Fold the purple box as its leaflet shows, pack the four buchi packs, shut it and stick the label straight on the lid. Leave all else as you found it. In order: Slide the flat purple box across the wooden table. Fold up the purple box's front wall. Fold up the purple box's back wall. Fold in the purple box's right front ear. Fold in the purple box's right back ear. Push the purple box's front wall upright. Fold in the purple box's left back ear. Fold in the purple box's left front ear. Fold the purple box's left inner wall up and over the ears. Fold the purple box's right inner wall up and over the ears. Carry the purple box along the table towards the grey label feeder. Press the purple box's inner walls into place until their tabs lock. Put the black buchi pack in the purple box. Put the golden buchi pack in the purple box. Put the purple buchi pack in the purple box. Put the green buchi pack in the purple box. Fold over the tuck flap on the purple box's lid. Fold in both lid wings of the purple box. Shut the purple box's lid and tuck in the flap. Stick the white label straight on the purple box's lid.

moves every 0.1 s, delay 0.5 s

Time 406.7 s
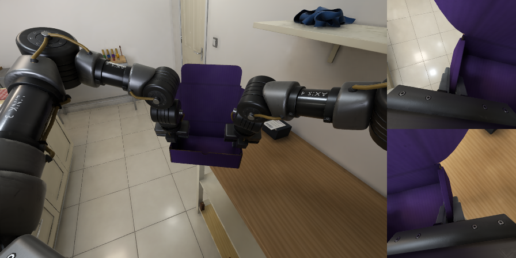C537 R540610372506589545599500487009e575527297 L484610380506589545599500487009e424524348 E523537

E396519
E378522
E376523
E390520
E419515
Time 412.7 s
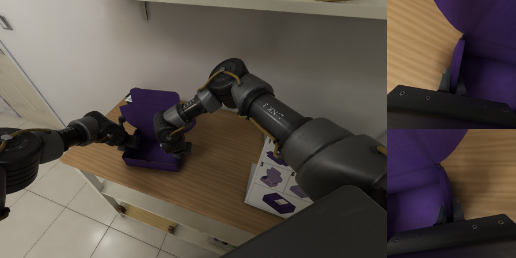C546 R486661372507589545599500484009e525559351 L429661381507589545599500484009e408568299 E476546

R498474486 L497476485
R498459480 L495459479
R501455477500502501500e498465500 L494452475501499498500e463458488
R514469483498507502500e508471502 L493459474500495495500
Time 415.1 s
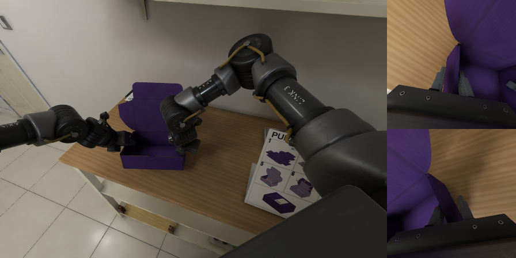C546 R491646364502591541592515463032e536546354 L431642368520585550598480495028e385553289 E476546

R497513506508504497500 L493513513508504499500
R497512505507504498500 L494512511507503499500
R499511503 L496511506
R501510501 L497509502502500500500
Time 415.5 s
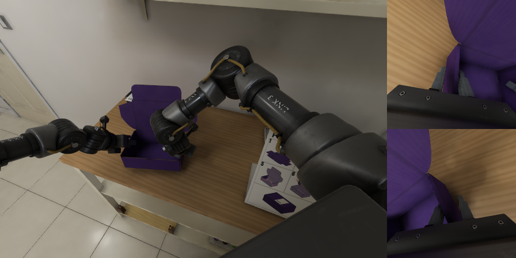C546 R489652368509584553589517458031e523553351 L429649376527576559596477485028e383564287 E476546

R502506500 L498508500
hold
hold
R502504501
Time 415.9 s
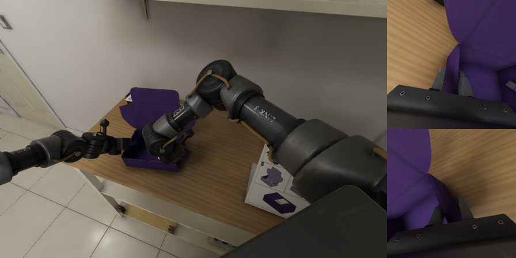C546 R487657370513579560588519456031e516560347 L428653380532570564595477478029e385571286 E476546

R502504501500500499519 L496502501500500501521
hold
L497502501
hold
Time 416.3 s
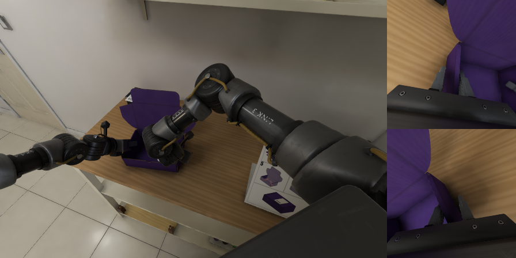C545 R487657370513579560588519456032e516560347 L428655380532569565595477478029e385573287 E476546

L500501500500500500500
hold
hold
R500502505498496498494 L502501502496500503495
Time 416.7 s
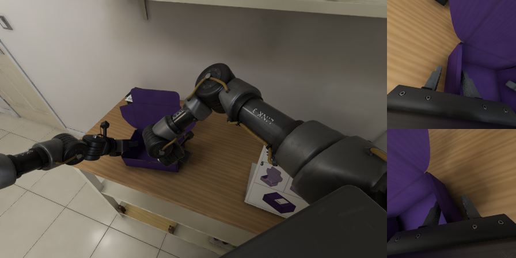C546 R487658369513579560588519456051e516560347 L427655380531570565595478478050e385573286 E476546

R497502508495492497500 L505502503493499506500
R496502509494490497500e509491505 L508502505491499508500
R497502508493489497500 L508504504490499508500
R496502508493489497500e513497505 L507503503491500508500
R495502508493489497500e517504506 L506504502491500508500
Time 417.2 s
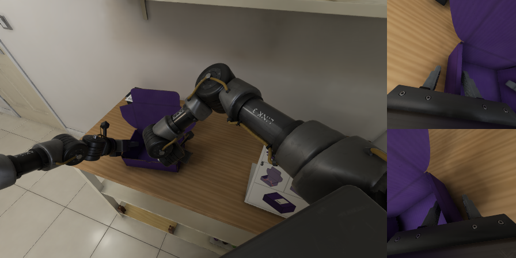C545 R487658370513579559588518457051e516560348 L427655380531570564595478479050e385573286 E476546

R495502507493489497500 L507505503491499508500
R496503506493490497500 L507505503491499507500
R498502504496494498500 L504502502494499504500
hold
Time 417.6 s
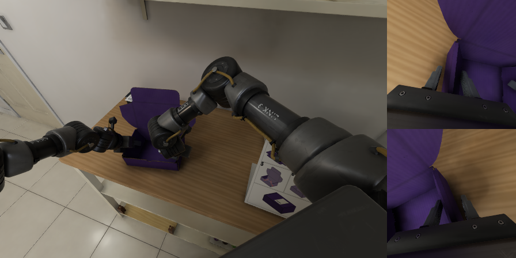C546 R485658373507585552595510471045e522557350 L431657382521582554597486482045e396568294 E476546

L499500499
hold
hold
hold
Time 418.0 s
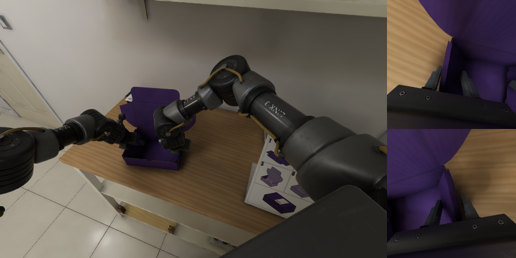C546 R483659375504589545599504483045e525557351 L433658382513589544598493484045e407567299 E476546

R501500500
hold
L500501499
hold
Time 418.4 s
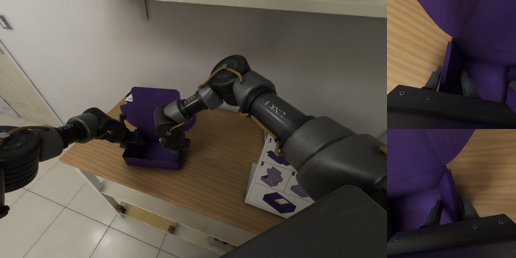C546 R483659376504589546599504484045e526557351 L433658382513589544599493484045e408567299 E476546

hold
hold
R500500501500499501500 L496500501501499506460
R499499502500498501500 L493500503502498511490
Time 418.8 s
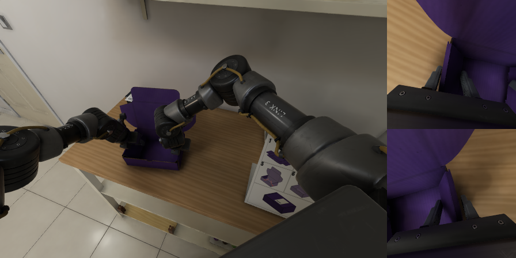C546 R483659375504589546599504484045e526557351 L433658382513589544599493484045e408567299 E476546

R499498503500497501500 L493500504502498513460
R499498504500497501500 L493500503501498511500
L494501502501499504500
R499500501 L496502501500499498500
L495504500499499495500
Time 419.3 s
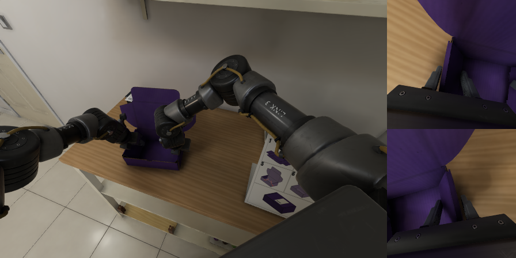C546 R483659376503589546599504485045e527557352 L432658383508589545599499485034e410566300 E476546

L495504501499499495500
hold
hold
hold
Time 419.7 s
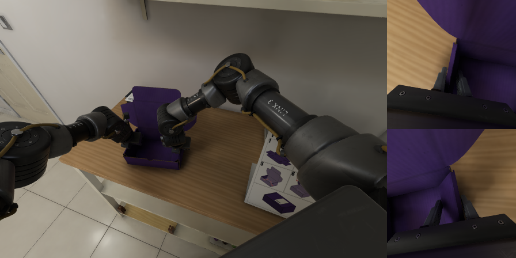C546 R482658377501589546599506488045e527556352 L430658384500589546599507486020e411566300 E476546

hold
hold
hold
hold
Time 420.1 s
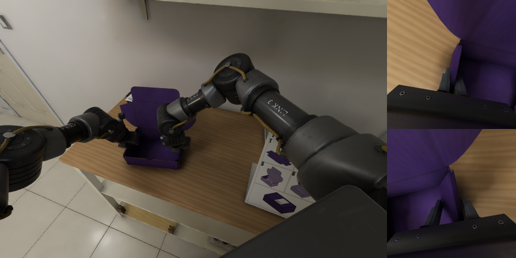C546 R482658377501589546599505488045e528556352 L429659384506589545599499487009e410567300 E476546

hold
hold
R502500500499500495460
R505501499499500490460
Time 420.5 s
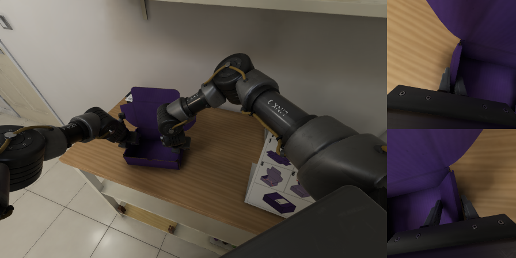C546 R482658377501589546599505488045e528556352 L429659384505589545599500487008e410567300 E476546

R507501499499500488460
R507501499499500489460
R505500500499500496490
R501501499500500504493
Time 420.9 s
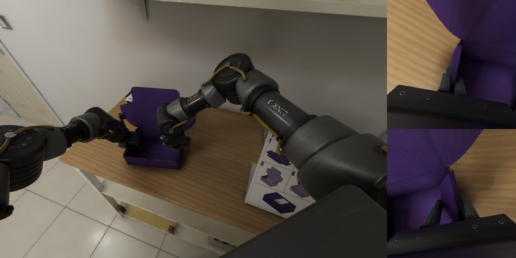C546 R483658377501589545599505488045e528556352 L429659384505589545599501487008e410567300 E476546

R502502500500500506494
R502501500501501506482
R500500500501501505500
R500501500500500501500
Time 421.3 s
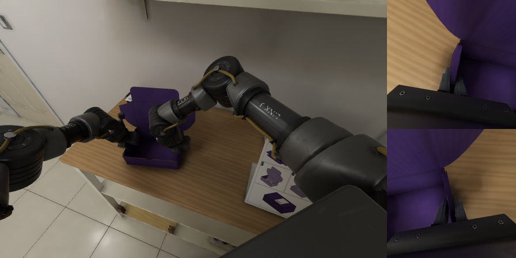C546 R486658377513589544599491488012e522557350 L428659384505589545599500487008e410567300 E476546

hold
hold
R500500500
hold
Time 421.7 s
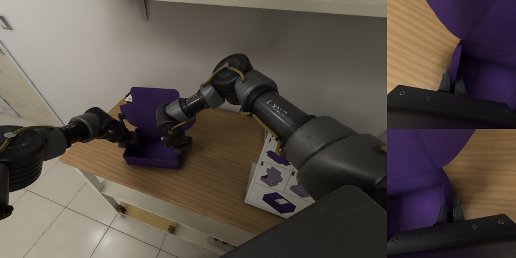C546 R486659376506589545599500487008e527556352 L429659384505589545599501487008e410567300 E476546

hold
R500500500500500500508 L500501500500500500508
hold
R500502500 L500503500
R500504500e502507500 L500505500
R500507500e505510501 L500508500
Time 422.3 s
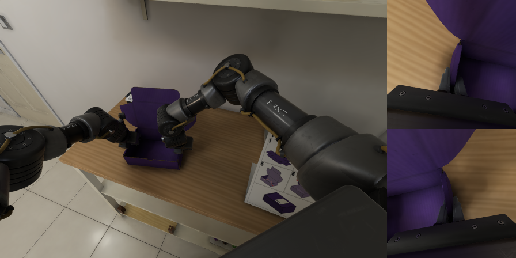C546 R486659376506589545599500488008e527556352 L429659384505589545599501487008e410567300 E476546

R500509500e504513500 L500510500
R500512500 L500512500
R500513500 L500514500
R500512501 L500514500
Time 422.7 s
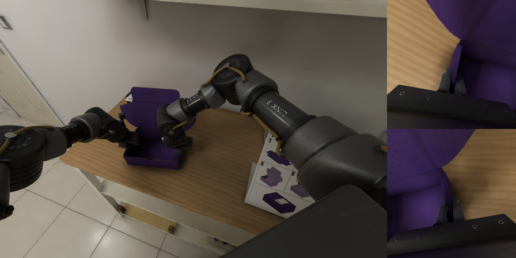C545 R486659377506589545599500488009e528557352 L429659384505589545599500487009e410567300 E476546

R500513501 L500514500
R500513501
hold
L500512501
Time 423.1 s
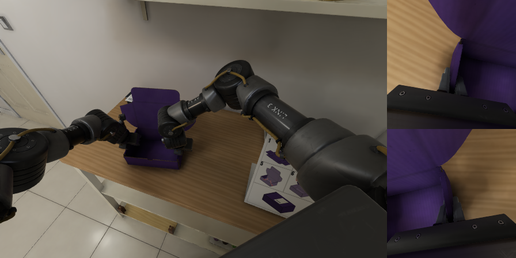C545 R486661377506589546599500487009e528561353 L429661385505589546599500488009e411569300 E476546

hold
hold
hold
hold
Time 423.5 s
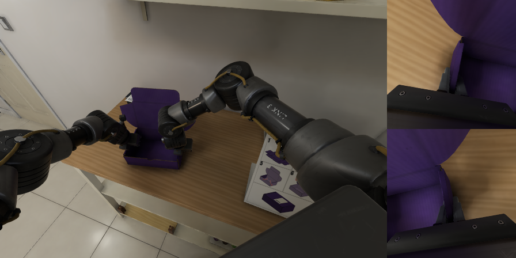C545 R485662377506589544599500487009e528561353 L429661385505589545599501487009e412570301 E476546

hold
hold
hold
R501509502501500500509 L500513501501500500509
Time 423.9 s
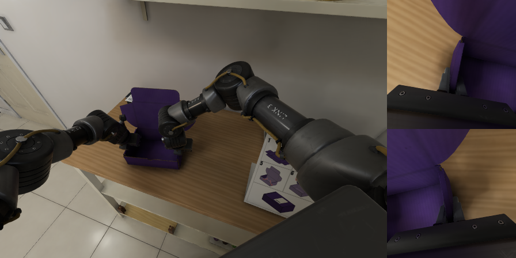C545 R485662377506590544599500487009e529561353 L429661385505589545599501488009e412570301 E476546

R501507502 L500515501
R500505502 L500517501
R500503502 L500517502
hold
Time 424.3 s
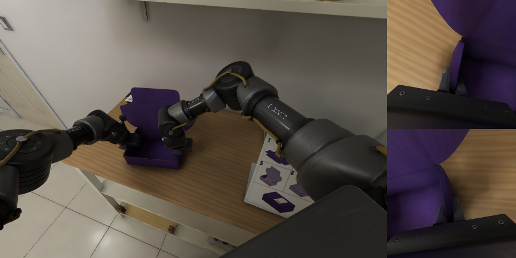C545 R485662377505590544599500487009e529561353 L429661385505589545599501488009e412570301 E476546

hold
R500503502
hold
hold
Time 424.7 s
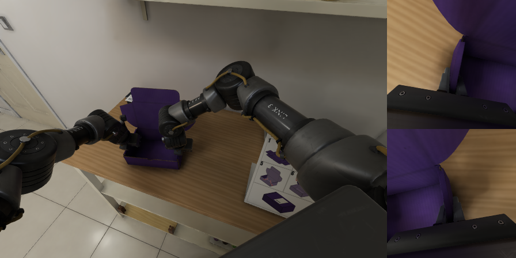C545 R485662377505590543599500487009e529561353 L429662384505590543599501488009e414571301 E476546

hold
hold
hold
hold
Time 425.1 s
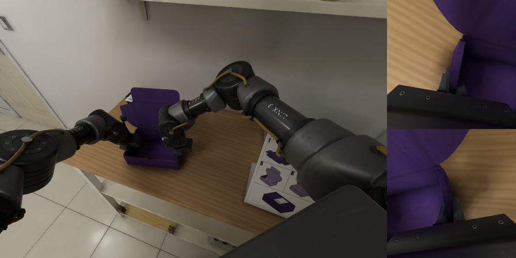C545 R486662377505590543599500487009e529561353 L429662384505590543599501488009e414571301 E476546

hold
hold
hold
hold
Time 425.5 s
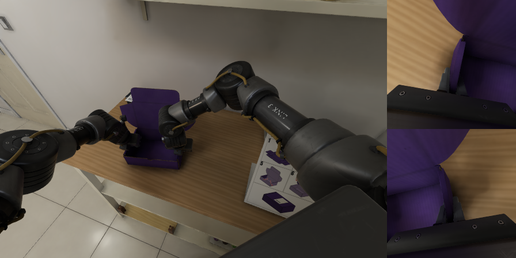C545 R486662377505590543599500487009e529561353 L429662384505590543599501488009e414571301 E476546

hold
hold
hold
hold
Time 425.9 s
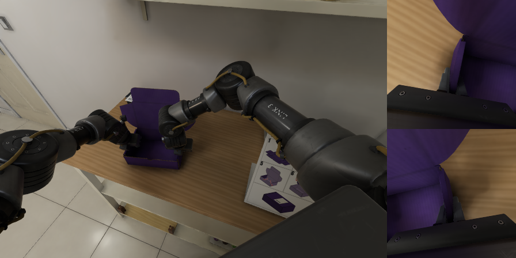C545 R486662377505590543599500487009e529561353 L429662384505590543599501488009e414571301 E476546

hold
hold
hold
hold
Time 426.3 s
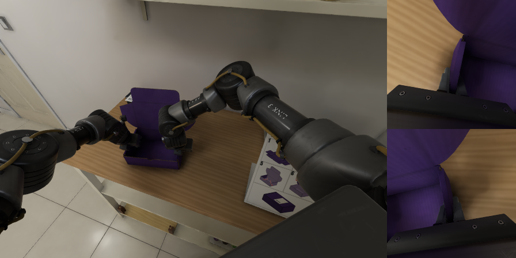C545 R486662377505590543599500487009e529561353 L429662384505590543599501488009e414571301 E476546

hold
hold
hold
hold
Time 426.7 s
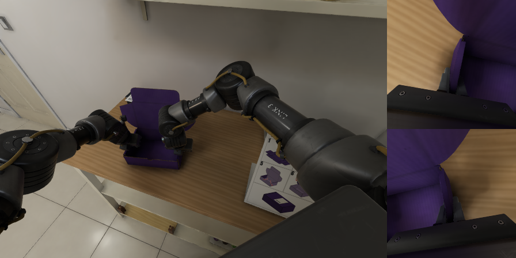C545 R486662377505590543599500487009e529561353 L429663384504590543599501488009e414571301 E476546

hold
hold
R500505502 L500513503504501499509
R500507502
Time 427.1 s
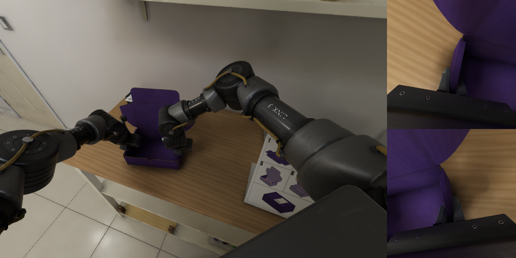C545 R486662377505590544599500487009e529561353 L429663384504590542599501488009e414571301 E476546

R500509502 L500512503
R500511502
R501513502502499499509 L500511503
R501513502502499499500
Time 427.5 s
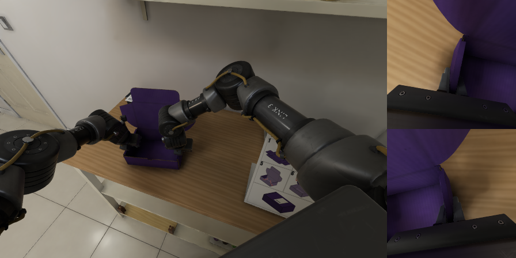C545 R486662377505590544599500487009e529561353 L429663384504590542599501488009e414571301 E476546

R501513503
R501512503
hold
hold
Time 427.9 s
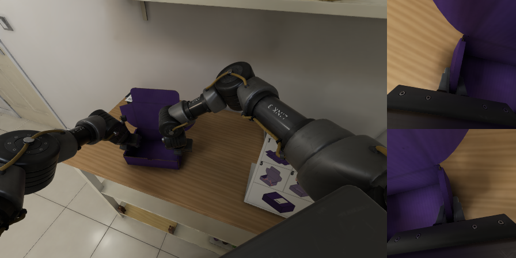C545 R485662377505590543599501487010e529562353 L428663384505590542599501488010e415571301 E476546

R501511503504499499518 L500511503504501499518
hold
hold
L500511503
